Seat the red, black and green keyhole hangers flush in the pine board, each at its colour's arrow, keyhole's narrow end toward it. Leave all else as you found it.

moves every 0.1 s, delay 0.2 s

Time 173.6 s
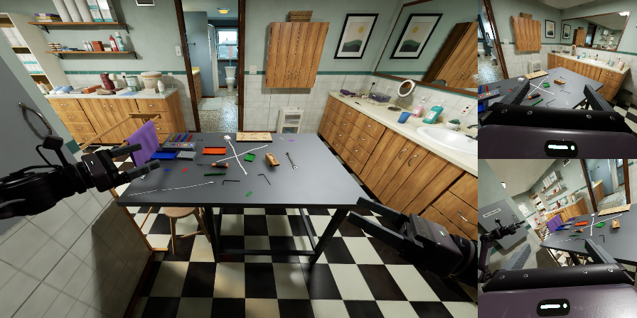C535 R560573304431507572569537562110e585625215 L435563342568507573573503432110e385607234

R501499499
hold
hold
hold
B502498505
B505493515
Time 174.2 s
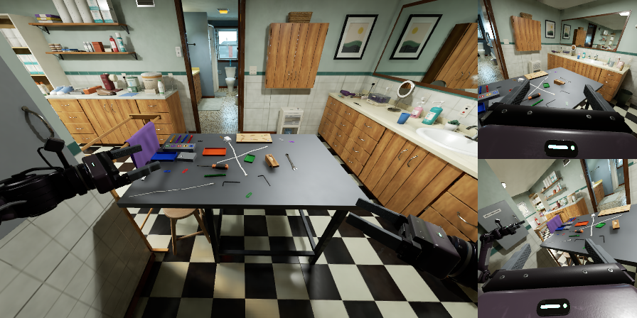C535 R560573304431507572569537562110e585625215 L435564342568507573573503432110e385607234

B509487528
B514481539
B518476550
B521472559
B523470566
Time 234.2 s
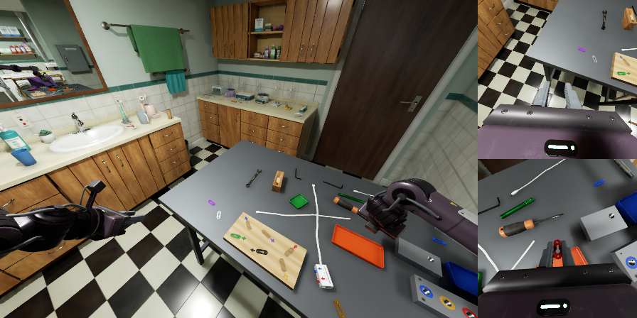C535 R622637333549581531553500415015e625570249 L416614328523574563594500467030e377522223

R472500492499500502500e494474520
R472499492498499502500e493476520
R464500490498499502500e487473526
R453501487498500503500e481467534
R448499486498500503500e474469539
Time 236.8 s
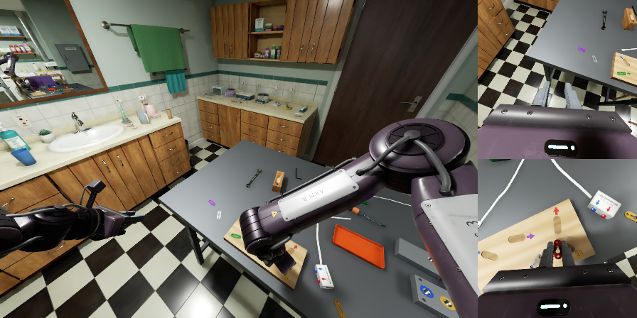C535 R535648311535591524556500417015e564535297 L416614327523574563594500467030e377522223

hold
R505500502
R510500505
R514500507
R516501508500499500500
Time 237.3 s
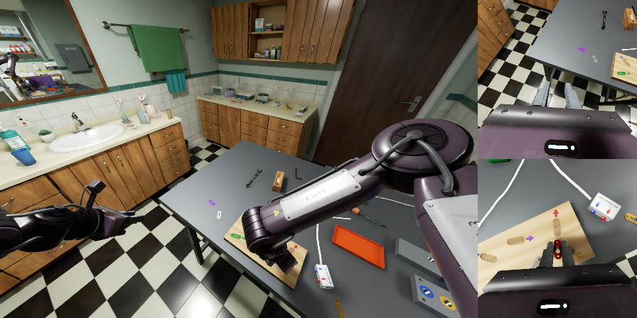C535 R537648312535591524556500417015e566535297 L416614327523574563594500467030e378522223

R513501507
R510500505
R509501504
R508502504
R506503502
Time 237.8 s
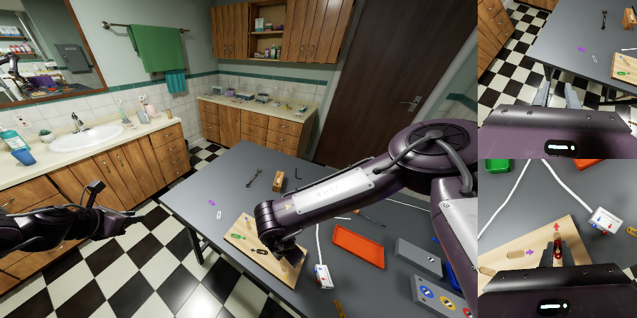C535 R543649316535591524557500418015e572534296 L416614327523574563594500467030e377522223

R504503501
R503503500
R503502500
R503502500
R503502501
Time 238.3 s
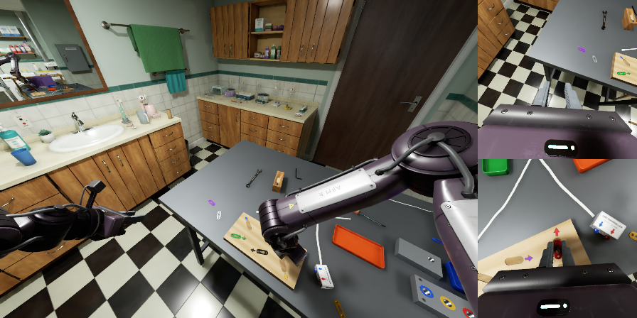C535 R545650317535591524557500418015e573535296 L416614327523574563594500467030e377522223

R503501501
R502501501
R502501500
R502502499
hold
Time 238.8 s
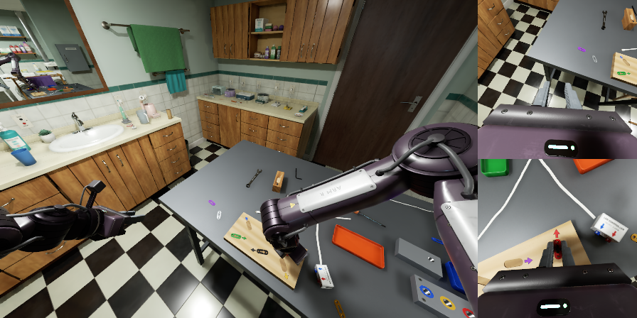C535 R546651318535591524557500418015e573536296 L416614327523574563594500467030e377522223

R501501499
hold
hold
R501500499
hold
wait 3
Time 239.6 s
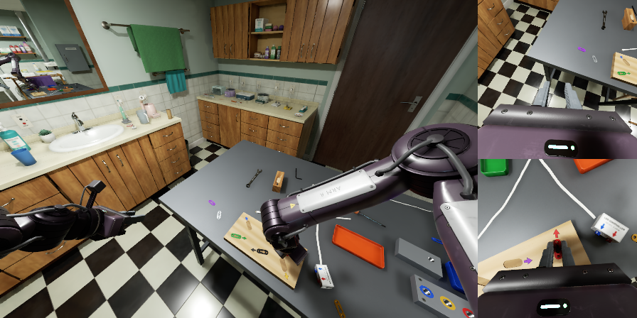C535 R546651318535591524557500418015e573536296 L416614327523574563594500467030e377522223

hold
hold
hold
R501500499500500500510
R501500499500500500506
R501501499
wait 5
R501501500500500501488
hold
hold
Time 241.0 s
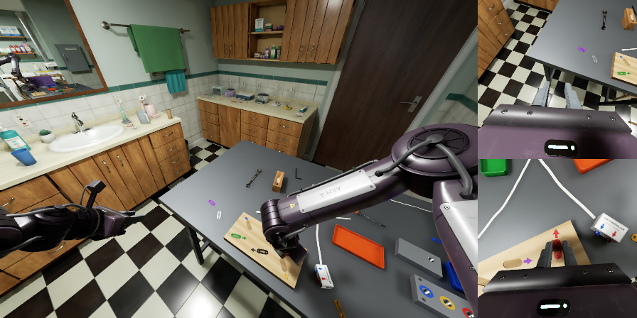C535 R546651318534591524557500418008e574536296 L416614328523574563594500467030e377522223

hold
hold
R501501499
R501502499
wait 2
R502491495501500499500
R503478490502500497540
R504465486504500494540e491477494
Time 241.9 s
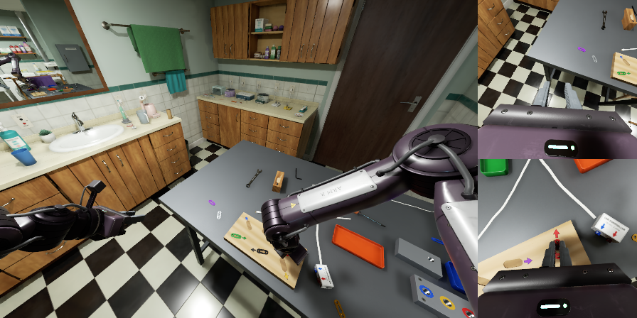C535 R546650317535591524557500418007e574535295 L416614327523574563594500467030e377522223

R504457483506500491540e475462490
R504454482507500490540e461451483
R505456483507500490540e459450475
R505465486504501493535e470460474
R504475490502501497500e484472478
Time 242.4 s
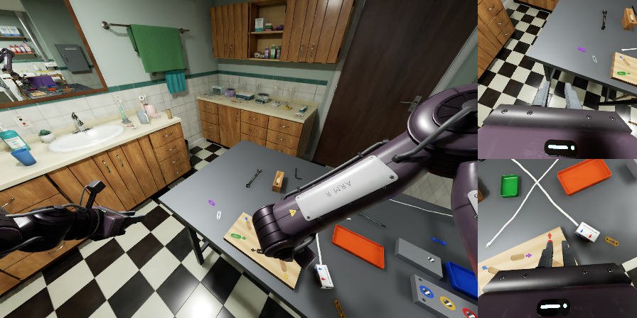C535 R548630310546582533557501418032e560514287 L416614327523574563594500467030e377522223

R504487495e493485487
Re497496496
R501500499
hold
hold
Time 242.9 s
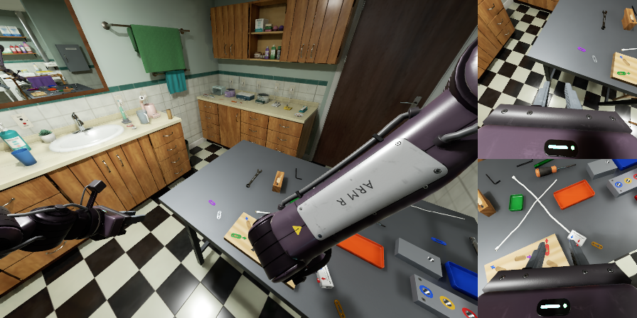C535 R549621307550579535557501418059e556506281 L416614328523574563594500467030e377522223

hold
hold
hold
hold
hold
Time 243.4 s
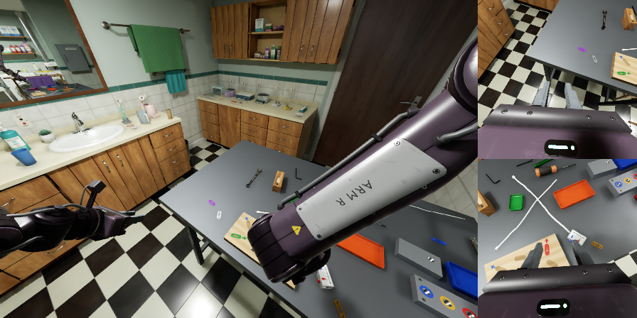C535 R549621307550579535557500418059e556506281 L416614328523574563594500467030e377522223

hold
hold
hold
hold
hold
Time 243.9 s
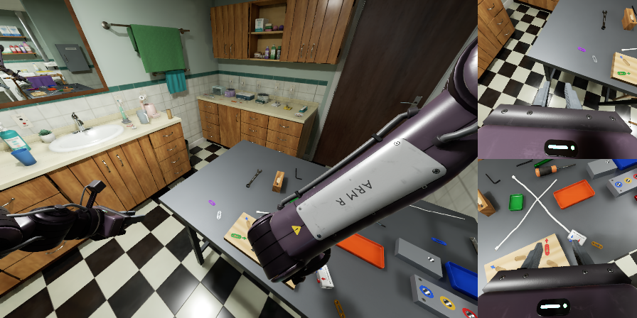C535 R549621307550579535557500418059e556506281 L416614328523574563594500467030e377522223

done
